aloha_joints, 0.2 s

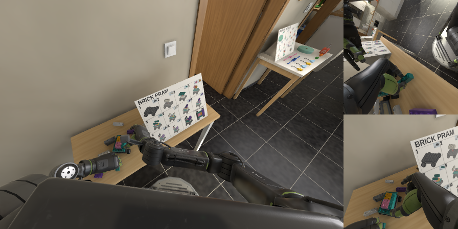R joints 33 0 -82 106 -7 -67 110, 313 243 909, -2 74 -68, 100 2 0, 57, tips 15 -2 124, 15 96 126, 6 44 74, -10 40 66, -21 39 59. L joints -51 26 25 129 69 -59 -86, 205 308 795, 29 12 -95, -39 92 0, 3, tips 15 -35 124, 17 -59 126, 7 -45 63, -10 -43 56, -22 -42 51. Torso joints 465. Base. Camera 93 11 1425, 59 6 -81, 11 -99 0
[-0.887, 0.452, 0.443, 2.246, 1.212, -1.022, -1.503, 0.03, 0.015, -0.035, 0.124, 0.017, -0.059, 0.126, 0.007, -0.045, 0.063, -0.010, -0.043, 0.056, -0.022, -0.042, 0.051, 0.573, -0.002, -1.437, 1.851, -0.127, -1.175, 1.922, 0.59, 0.015, -0.002, 0.124, 0.015, 0.096, 0.126, 0.006, 0.044, 0.074, -0.010, 0.040, 0.066, -0.021, 0.039, 0.059, 0.465, 0.000, 0.000, 0.000]

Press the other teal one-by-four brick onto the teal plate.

[-0.918, 0.495, 0.482, 2.285, 1.271, -1.056, -1.522, 0.00, 0.017, -0.052, 0.118, 0.019, -0.042, 0.119, 0.007, -0.046, 0.063, -0.010, -0.043, 0.056, -0.022, -0.042, 0.051, 0.573, -0.002, -1.437, 1.851, -0.127, -1.175, 1.922, 0.59, 0.016, -0.002, 0.124, 0.015, 0.096, 0.126, 0.006, 0.043, 0.073, -0.010, 0.040, 0.066, -0.021, 0.039, 0.059, 0.465, 0.000, 0.000, 0.000]
